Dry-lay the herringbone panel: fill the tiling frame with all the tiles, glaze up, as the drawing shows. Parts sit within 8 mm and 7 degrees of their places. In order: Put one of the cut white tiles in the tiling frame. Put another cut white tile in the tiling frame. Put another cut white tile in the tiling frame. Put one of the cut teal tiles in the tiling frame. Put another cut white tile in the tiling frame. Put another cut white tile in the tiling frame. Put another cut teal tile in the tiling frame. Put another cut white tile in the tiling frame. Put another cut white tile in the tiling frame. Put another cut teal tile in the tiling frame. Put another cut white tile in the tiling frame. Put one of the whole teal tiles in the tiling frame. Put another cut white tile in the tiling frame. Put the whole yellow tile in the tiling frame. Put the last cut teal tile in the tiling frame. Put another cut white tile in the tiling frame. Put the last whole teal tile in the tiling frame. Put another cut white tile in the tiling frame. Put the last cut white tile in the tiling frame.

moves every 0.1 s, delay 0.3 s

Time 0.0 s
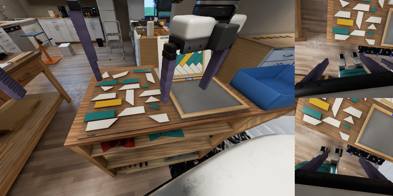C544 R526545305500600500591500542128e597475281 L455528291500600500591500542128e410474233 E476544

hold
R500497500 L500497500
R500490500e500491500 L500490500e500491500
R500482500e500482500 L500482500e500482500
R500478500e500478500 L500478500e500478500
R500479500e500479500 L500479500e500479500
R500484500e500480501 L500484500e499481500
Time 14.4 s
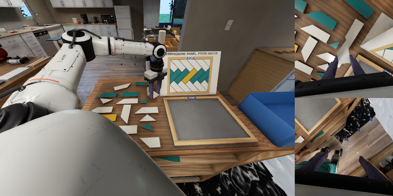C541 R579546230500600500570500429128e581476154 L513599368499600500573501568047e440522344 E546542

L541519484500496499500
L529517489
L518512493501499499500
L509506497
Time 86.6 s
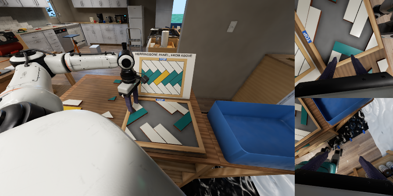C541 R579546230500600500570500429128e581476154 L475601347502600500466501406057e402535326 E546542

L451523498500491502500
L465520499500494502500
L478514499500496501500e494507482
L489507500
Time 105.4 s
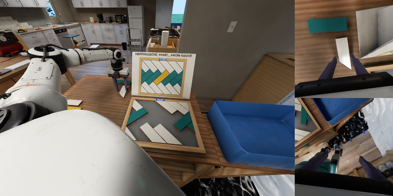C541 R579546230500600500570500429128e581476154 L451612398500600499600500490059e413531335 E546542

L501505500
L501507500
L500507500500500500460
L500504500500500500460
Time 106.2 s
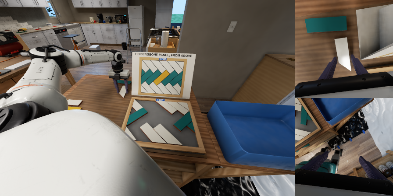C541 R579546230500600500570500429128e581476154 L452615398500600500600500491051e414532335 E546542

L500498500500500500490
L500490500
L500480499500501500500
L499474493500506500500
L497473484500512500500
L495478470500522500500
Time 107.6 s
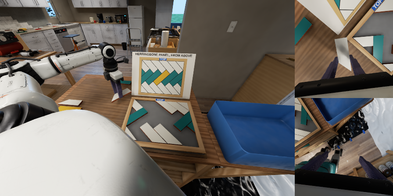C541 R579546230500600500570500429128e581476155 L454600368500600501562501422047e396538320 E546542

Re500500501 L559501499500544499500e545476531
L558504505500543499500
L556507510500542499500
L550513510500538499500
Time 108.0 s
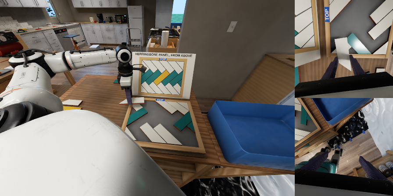C542 R579546230500600500570500429128e581476154 L476600358499600500499500400047e407533330 E546542

L543515511500532499500
L530513509500523499500
L519509506501514499500
L509505503501507499500
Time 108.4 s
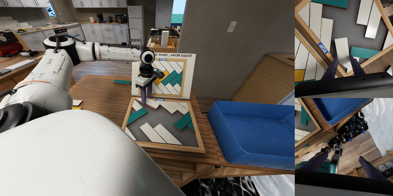C542 R579546230500600500570500429128e581476154 L499603362499600499441499419047e429525341 E546542

L503501501
hold
hold
L499502500
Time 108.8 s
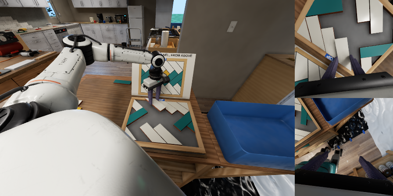C542 R579546230500600500570500429128e581476154 L509607364500600500423500436047e438525344 E546542

L498504499
L498506499
L499507500
L501506501e501499500
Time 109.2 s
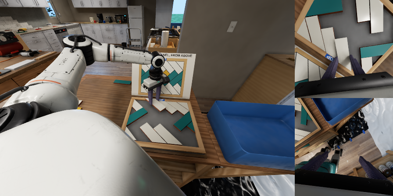C541 R579546230500600500570500429128e581476154 L509608364500600500423500436047e438525344 E546542

L502504501e502497500
hold
hold
hold
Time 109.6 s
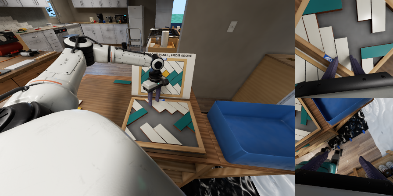C542 R579546230500600500570500429128e581476154 L509611364500600500423500436047e438526344 E546542

L500500500500500500510
L500500500500500500506
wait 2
L495496499499497500500
L487490497498492499500
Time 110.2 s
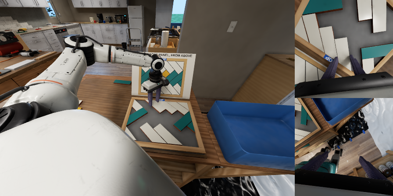C541 R579546230500600500570500429128e581476154 L509611365500600500423500436057e439526344 E546542

L475485494498485497500
L460483492497477496500
L447485495496470495462
L439488502495466493500
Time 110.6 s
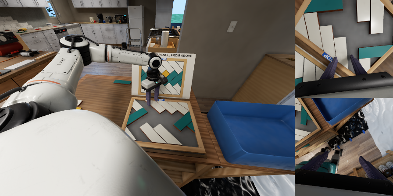C542 R579546230500600500570500429128e581476154 L505608364501600499428500430053e436526343 E546542

L438492512496464492500
L441495524497463492500
L447498536498463493500
L454500546500462493500e482516479
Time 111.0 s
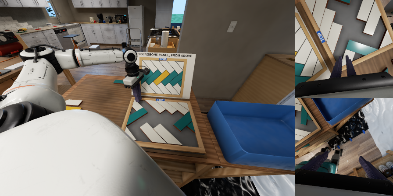C541 R579546230500600500570500429128e581476154 L482602363513599496467501406015e410531333 E546542

L462500553502462492500e490511488
L469500558503463492500
L474501561504463493500
L480500564505462494500
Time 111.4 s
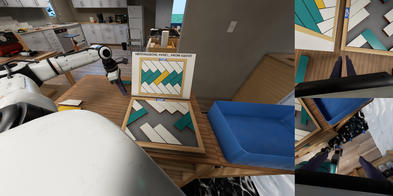C541 R579546230500600500570500429128e581476154 L458601382526596508530500405015e394541318 E546542

L484502565507463495500
L488506564508464496500
L491511560508466497500
L495516554507470498500
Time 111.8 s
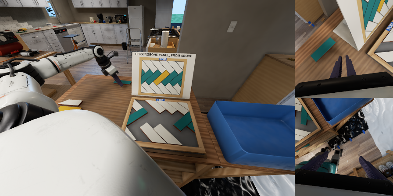C541 R579546230500600500570500429128e581476154 L449602406527593526572499431015e396539320 E546542

L498516542506477499500
L500513529505484499500
L500509516503491500500
L501504507
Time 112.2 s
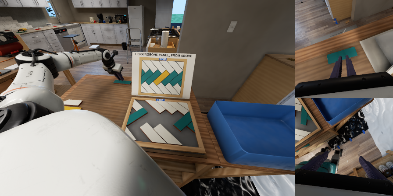C541 R579546230500600500570500429128e581476154 L444607430514589544596500471015e406534330 E546542

hold
L501500500501500500500
hold
hold
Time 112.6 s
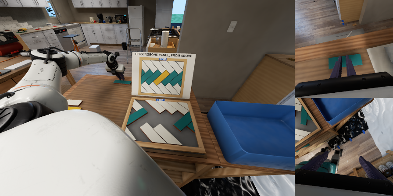C541 R579546230500600500570500429128e581476154 L444610436508587548599500483015e413533335 E546542

hold
L500506499
L500510499
L501510499
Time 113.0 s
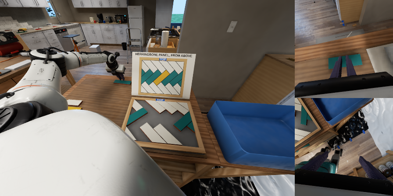C541 R579546230500600500570500429128e581476154 L444610436508587549599500483015e413533334 E546542

L500507499
L497504495
L492503489
L486503482
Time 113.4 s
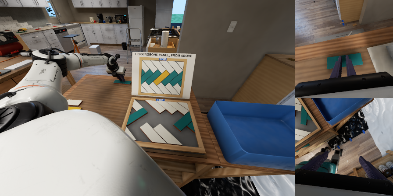C541 R579546230500600500570500429128e581476155 L444613435508587549599500483015e413534335 E546542

L482503477
L481503475
L481503474
L481503474
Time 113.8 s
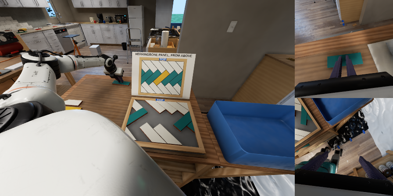C541 R579546230500600500570500429128e581476155 L441613430509586550599500483015e408535331 E546542

L481503476
L484503480
L489502485e489507486
L494497491
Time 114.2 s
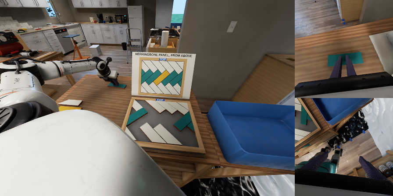C541 R579546230500600500570500429128e581476155 L433613420509586550599500483015e397537322 E546542

L497492496498498501500
L502490499496489501500
L506493499492477500500
L508497497487463498500
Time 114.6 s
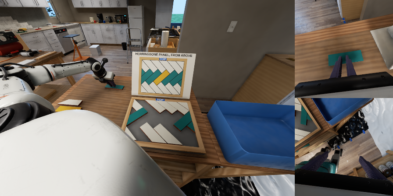C542 R579546230500600500570500429128e581476154 L429612415508587549599500483015e392540315 E546542

L510500496484451497540
L512502495483446494540
L512502494484445490540e548487531
L511502494487447487540
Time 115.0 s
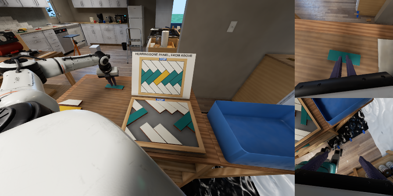C541 R579546230500600500570500429128e581476155 L432609414492593536597499525015e398537323 E546542

L510501496491451487540
L507504496495462489527
L505505498498474492500
L502504499499487496500
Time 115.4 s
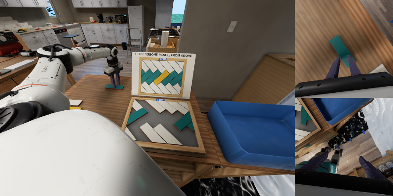C541 R579546230500600500570500429128e581476154 L437611411491599505549500587043e418532337 E546542

L501502500
hold
hold
hold
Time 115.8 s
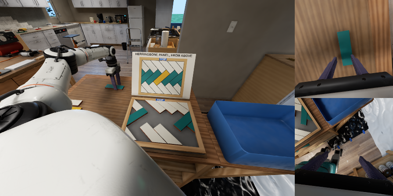C541 R579546230500600500570500429128e581476154 L439612410500600500517500598059e421533339 E546542

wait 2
L502500503500499500500
L504500506
L505500507500499500500
L505500506
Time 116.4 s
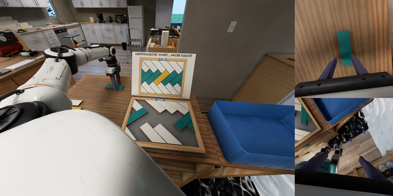C541 R579546230500600500570500429128e581476154 L439612411500600500518500598059e421533339 E546542

hold
hold
hold
hold
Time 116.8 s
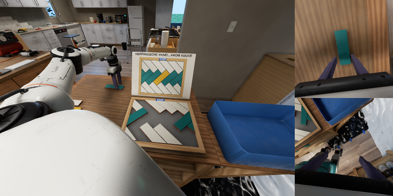C541 R579546230500600500570500429128e581476154 L441612413500600500516500599059e426534341 E546542

hold
L500500501
hold
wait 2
L499503501
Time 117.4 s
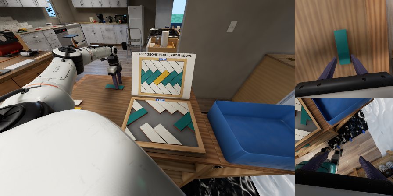C541 R579546230500600500570500429128e581476155 L441612413500600500516500599059e426534341 E546542

L500506501
L500508500
L500509500500499500460
L500506500500499500460
L501502500500500500460
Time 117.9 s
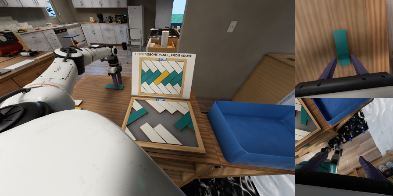C541 R579546230500600500570500429128e581476155 L441613414500600500516500599059e427534341 E546542

L501500500500500500460
L500500500500500500490
L500500500500500500490
L500498500500500500490
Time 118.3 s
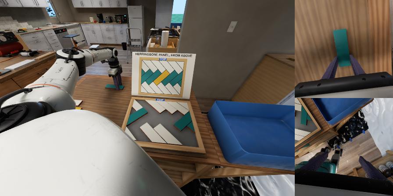C541 R579546230500600500570500429128e581476154 L441616414500600500516500599047e427535341 E546542

L500489500
L500478499500501500500
L503471492500505500500
L506470483500509500500e477487490
L511474470500516500500e467491484
L515481459499523500500
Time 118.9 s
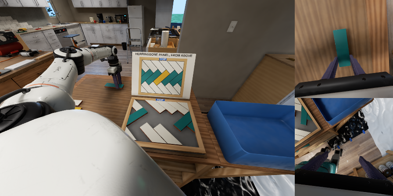C542 R579546230500600500570500429128e581476154 L441611414500600500516500599047e426534341 E546542

L521488450499528500500
L526492445499532500500
L530496443499534500500
L533498444499534500500
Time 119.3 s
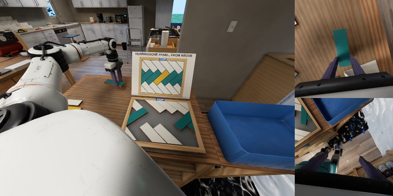C541 R579546230500600500570500429128e581476155 L446600402500600501539500592047e413530334 E546542

L536500446498534500500
L539500448498534500500
L543500450499534500500
L545500452499534500500
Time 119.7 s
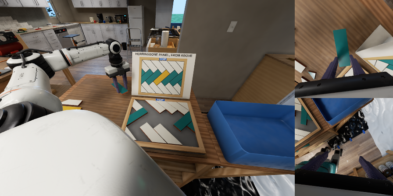C541 R579546230500600500570500429128e581476155 L458598378500600501578499563047e403534327 E546542

L548500455499534500500e526487517
L551500458499534500500e533482521
L553500461499534500500
L554501464499534500500
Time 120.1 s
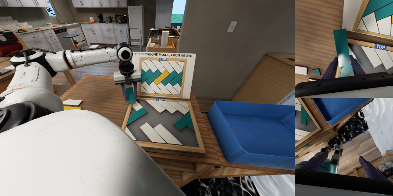C541 R579546230500600500570500429128e581476155 L476598357500600501598500518047e406533330 E546542

L555505467499533499500
L555510471499532499500
L551515475499529499500
L545519480499525499500e552499506
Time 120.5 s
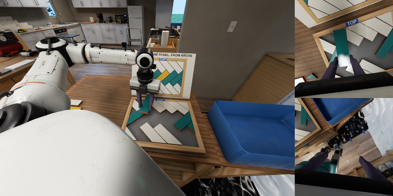C541 R579546230500600500570500429128e581476155 L499598340499600500594501467047e424525340 E546542

L534518486500518499500
L522513492500512499500
L511507496
hold
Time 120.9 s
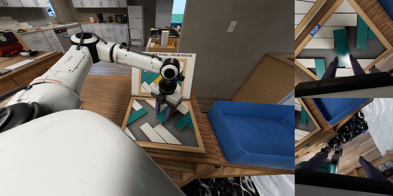C542 R579546230500600500570500429128e581476154 L520604330499600500572501430047e448523345 E546542

L501500500500500499500
hold
hold
L501502500
